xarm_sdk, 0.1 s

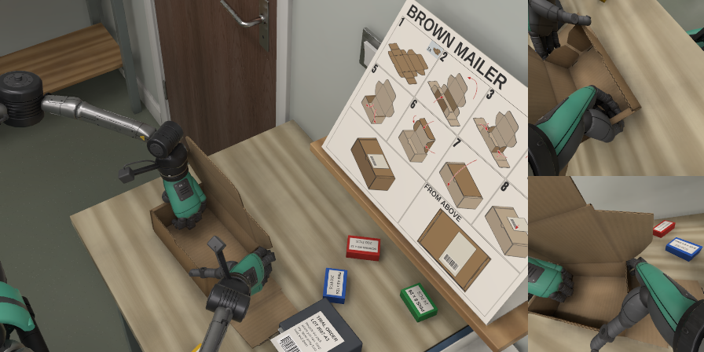R 536 -101 850, -12 76 -63, 99 2 -16, 96, tips 22 -33 110, 19 127 110, 4 127 111, -13 122 112, -29 118 91. L 506 86 820, -4 41 -91, -11 90 41, 8, tips 16 -35 122, 21 -58 123, 4 -60 124, -12 -58 121, -27 -59 109. Base. Camera 153 -888 2083, 34 57 -74, 85 -52 -1
right.set_servo_cartesian([535.7, -101.2, 849.9, -165.5, -49.1, 80.0])
right.set_gripper_position(850)
right.move_thumb(22.3, -33.2, 110.4)
right.move_index(19.1, 126.8, 109.8)
right.move_middle(4.4, 126.6, 111.2)
right.move_ring(-12.5, 122.1, 112.0)
right.move_little(-28.5, 118.1, 91.3)
left.set_servo_cartesian([506.4, 86.1, 820.2, 155.5, 0.6, -173.5])
left.set_gripper_position(75)
left.move_thumb(16.2, -35.3, 122.5)
left.move_index(20.7, -58.0, 123.2)
left.move_middle(4.4, -59.6, 124.2)
left.move_ring(-12.3, -58.1, 120.6)
left.move_little(-27.3, -59.2, 108.9)
base.move(0.0, 0.0, 0.0)

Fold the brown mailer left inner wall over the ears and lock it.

right.set_servo_cartesian([541.2, -106.6, 850.1, -167.2, -49.3, 83.5])
right.move_thumb(15.1, -36.3, 106.3)
right.move_index(21.2, 129.8, 106.8)
right.move_middle(4.4, 130.7, 108.5)
right.move_ring(-12.5, 129.8, 104.8)
right.move_little(-30.7, 124.8, 84.0)
left.set_servo_cartesian([506.9, 87.3, 814.5, 153.9, 0.0, -173.3])
left.set_gripper_position(0)
left.move_thumb(17.1, -50.0, 118.4)
left.move_index(20.5, -54.9, 122.8)
left.move_middle(4.5, -56.9, 123.6)
left.move_ring(-12.2, -57.3, 120.5)
left.move_little(-27.6, -58.8, 108.8)
